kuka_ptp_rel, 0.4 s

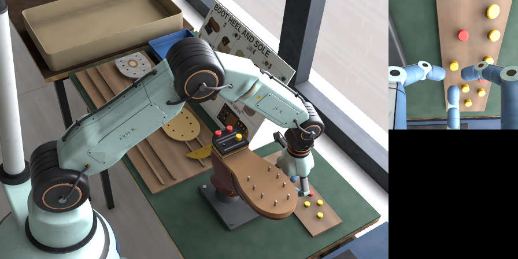R joints 14 40 86 3 46 17, 532 -137 846, 0 0 -100, 84 -55 0, 25, tips 0 -21 133, 18 10 132, -18 10 133. Torso joints 249. Base. Camera -129 -738 1947, 35 60 -72, 86 -50 1

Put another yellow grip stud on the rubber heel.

PTP_REL {A1 -0.09, A2 3.96, A3 -0.51, A4 0.18, A5 -3.48, A6 -0.17}
